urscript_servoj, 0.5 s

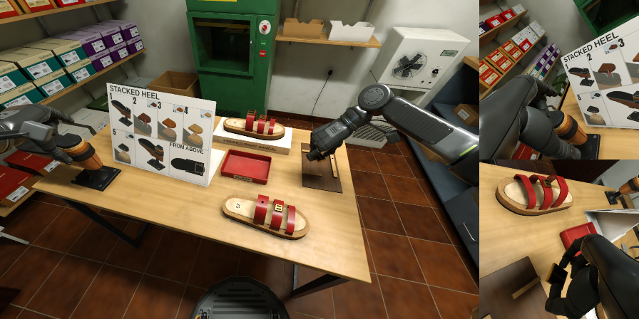R joints 80 52 -76 80 114 -82 -87, 496 -264 111, 15 -2 -99, -32 94 -7, 16, tips 17 25 107, 17 66 108, 6 45 63, -10 43 56, -22 42 51. L joints 77 99 -60 136 51 -64 63, 409 409 274, 38 11 -92, -89 -24 -40, 63, tips 15 7 124, 15 -100 126, 7 -43 74, -10 -40 66, -22 -39 59. Torso joints 287. Base. Head 0 46. Camera 94 1 555, 66 0 -75, 0 -100 0
servoj([1.3931, 0.9132, -1.3220, 1.3951, 1.9822, -1.4298, -1.5140]) # right
rq_move(213) # right
set_thumb([0.017, 0.025, 0.107]) # right
set_index([0.017, 0.066, 0.108]) # right
set_middle([0.006, 0.045, 0.063]) # right
set_ring([-0.010, 0.043, 0.056]) # right
set_little([-0.022, 0.042, 0.051]) # right
servoj([1.3396, 1.7298, -1.0474, 2.3799, 0.8828, -1.1164, 1.0927]) # left
rq_move(87) # left
set_thumb([0.015, 0.007, 0.124]) # left
set_index([0.015, -0.100, 0.126]) # left
set_middle([0.007, -0.043, 0.074]) # left
set_ring([-0.010, -0.040, 0.066]) # left
set_little([-0.022, -0.039, 0.059]) # left
set_torso([0.287])
set_base([0.000, 0.000, 0.0000])
set_head([0.0015, 0.7990])

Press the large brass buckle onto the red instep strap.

servoj([1.4294, 0.8254, -1.3272, 1.6076, 2.0100, -1.5458, -1.5386]) # right
rq_move(254) # right
set_thumb([0.017, 0.029, 0.104]) # right
set_index([0.019, 0.058, 0.105]) # right
set_middle([0.006, 0.045, 0.062]) # right
set_little([-0.021, 0.041, 0.051]) # right
rq_move(88) # left
set_middle([0.007, -0.044, 0.074]) # left
set_ring([-0.010, -0.041, 0.066]) # left
set_little([-0.021, -0.039, 0.058]) # left
set_base([0.000, 0.000, 0.0001])
set_head([-0.0004, 0.7992])
